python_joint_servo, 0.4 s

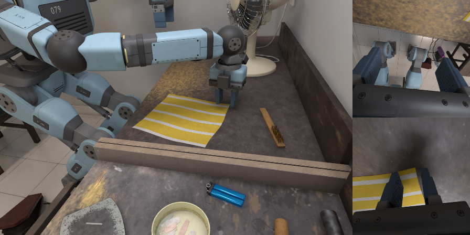R joints 74 20 -71 46 -110 89 -53, 810 -263 25, 0 0 -100, 98 -22 0, 33. L joints 92 12 -84 90 92 -96 78, 563 -32 211, 0 0 -100, 0 -100 0, 94. Torso joints 163. Camera 836 -865 357, -25 80 -55, 96 25 -8
right.servo_j([1.287, 0.347, -1.240, 0.811, -1.924, 1.549, -0.925])
right.gripper.move(0.033)
left.servo_j([1.614, 0.210, -1.468, 1.575, 1.614, -1.682, 1.370])
left.gripper.move(0.094)
torso.move(0.163)

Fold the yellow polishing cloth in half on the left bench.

right.servo_j([1.277, 0.343, -1.244, 0.803, -1.926, 1.534, -0.927])
